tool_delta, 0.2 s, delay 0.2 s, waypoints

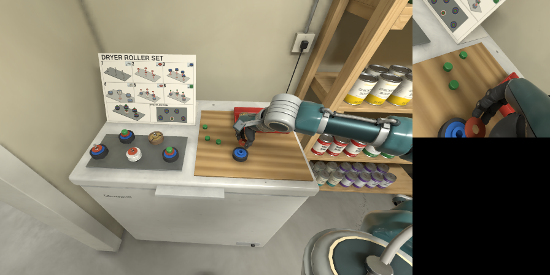R 130 452 422, -1 100 0, -32 -1 95, 26, tips 16 23 124, 24 65 125, 7 64 125, -10 43 56, -22 42 51. Base. Head -26 46. Camera 553, 0 72 69, 100 0 0

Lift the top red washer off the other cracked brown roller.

R500500510500500500486t501511497i499493499m500496498r500499500l501500500 B500500500
